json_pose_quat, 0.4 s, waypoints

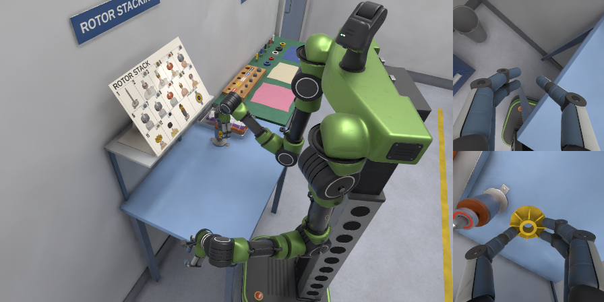R 414 -372 162, 3 3 -100, -47 88 2, 38, tips 0 -27 145, 12 30 146, -12 26 146. L 464 262 107, 47 0 -88, 23 -97 12, 24, tips 0 21 146, 12 -20 147, -12 -20 146. Base. Camera 303 767 1153, 6 -71 -70, -99 -10 2
{"right": {"position": [0.414, -0.372, 0.162], "rotation": [0.017, -0.244, 0.970, 0.013], "gripper": 0.038, "thumb": [0.000, -0.027, 0.145], "index": [0.012, 0.030, 0.146], "middle": [-0.012, 0.026, 0.146]}, "left": {"position": [0.464, 0.262, 0.107], "rotation": [0.030, 0.962, 0.127, 0.239], "gripper": 0.024, "thumb": [0.000, 0.021, 0.146], "index": [0.012, -0.020, 0.147], "middle": [-0.012, -0.020, 0.146]}, "base": [0.000, 0.000, 0.000]}

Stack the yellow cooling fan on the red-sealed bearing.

{"right": {"position": [0.405, -0.426, 0.207], "rotation": [0.012, -0.286, 0.958, 0.011], "gripper": 0.023, "thumb": [0.000, -0.017, 0.143], "index": [0.012, 0.020, 0.144], "middle": [-0.012, 0.019, 0.144]}, "left": {"middle": [-0.012, -0.019, 0.146]}}
